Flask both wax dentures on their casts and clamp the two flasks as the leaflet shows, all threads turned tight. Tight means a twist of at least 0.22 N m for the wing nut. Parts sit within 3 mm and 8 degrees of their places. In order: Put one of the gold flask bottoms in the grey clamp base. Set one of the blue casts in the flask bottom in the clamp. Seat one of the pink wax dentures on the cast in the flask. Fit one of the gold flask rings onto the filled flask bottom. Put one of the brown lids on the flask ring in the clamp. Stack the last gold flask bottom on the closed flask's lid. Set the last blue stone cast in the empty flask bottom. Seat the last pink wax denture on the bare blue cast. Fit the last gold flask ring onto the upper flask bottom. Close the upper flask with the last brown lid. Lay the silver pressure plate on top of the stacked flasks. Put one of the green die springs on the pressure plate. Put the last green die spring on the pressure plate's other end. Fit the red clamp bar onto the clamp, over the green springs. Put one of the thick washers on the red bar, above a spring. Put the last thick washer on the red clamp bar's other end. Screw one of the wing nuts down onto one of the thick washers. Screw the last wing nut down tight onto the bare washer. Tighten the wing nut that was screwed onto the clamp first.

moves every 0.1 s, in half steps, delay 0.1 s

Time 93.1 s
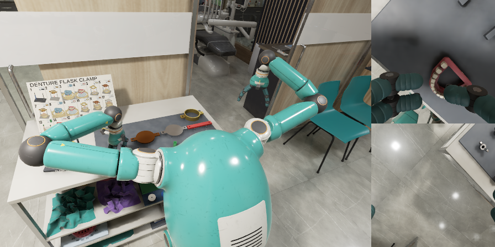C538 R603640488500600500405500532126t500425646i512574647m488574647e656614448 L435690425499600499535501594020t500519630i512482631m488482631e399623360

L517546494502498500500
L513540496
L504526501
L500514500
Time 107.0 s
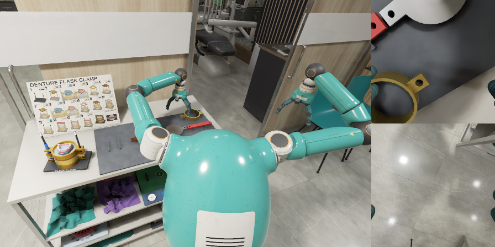C538 R647640455500600500426500567126t500425646i512574647m488574647e680614397 L506682518499600500403499524124t500571646i512430647m488430647e452629468

B500498468
B500499483
hold
hold
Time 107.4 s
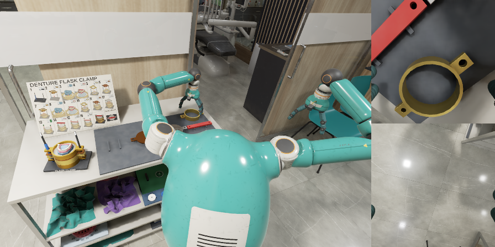C538 R655640443500600500433500574126t500425646i512574647m488574647e682614383 L522682521499600500406499534124t500571646i512430647m488430647e463629477

hold
hold
hold
L504508509
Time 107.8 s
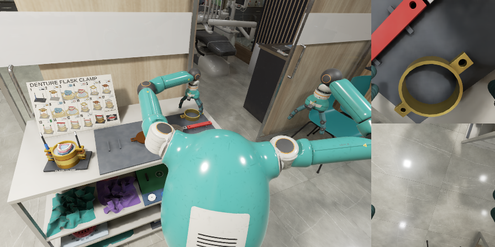C538 R655640444500600500433500574126t500425646i512574647m488574647e682614383 L521682521500600500406500534124t500571646i512430647m488430647e463629477

L507516519
L515528533
L520540544
L516550535
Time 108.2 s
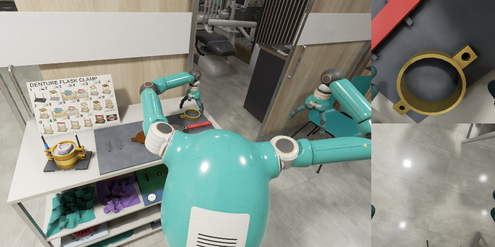C538 R655640444500600500433500574126t500425646i512574647m488574647e682614383 L523685526500600500406500534124t500571646i512430647m488430647e467631478

L507552519
L500540506
L501526502
L500510500
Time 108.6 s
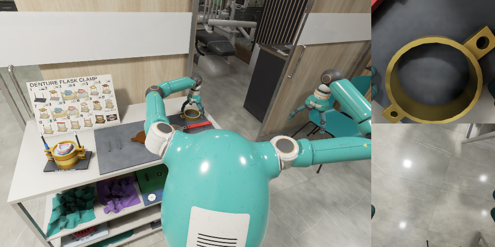C538 R655640444500600500433500574126t500425646i512574647m488574647e682614383 L525696531499600499406500534124t500571646i512430647m488430647e472637479

L500504500
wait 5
L498498501
hold
hold
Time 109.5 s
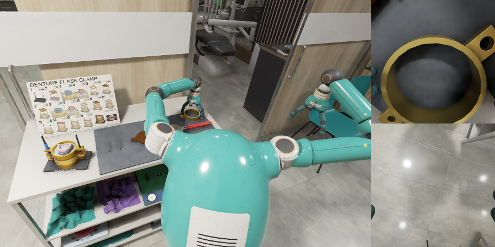C538 R655640444500600500433500574126t500425646i512574647m488574647e682614383 L525697531499600500406500534124t500571646i512430647m488430647e472637479

hold
Lt500494500i500505500m500505500
hold
Li500505500m500504500
Lt500498500i500505500m500504500
Lt500498500i500505500m500504500
Lt500498500i500505500m500504500
Lt500497500i500505500m500504500
Lt500497500i500505500m500504500
Lt500497500i500505500m500504500
Lt500497500i500499500m500504500
